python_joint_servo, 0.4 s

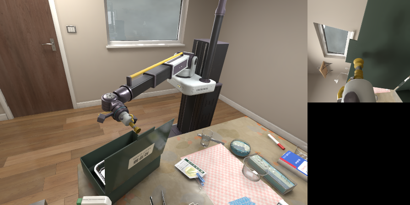R joints -33 88 174 176 79 -77 -28, 677 635 1049, -34 92 -19, 51 1 -86, 40. Torso joints 615. Camera 827 1052 1420, -38 -78 -49, -91 41 5
arm.servo_j([-0.583, 1.535, 0.174, 0.176, 1.384, -1.336, -0.495])
arm.gripper.move(0.040)
torso.move(0.615)

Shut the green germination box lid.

arm.servo_j([-0.584, 1.535, 0.175, 0.176, 1.397, -1.336, -0.494])
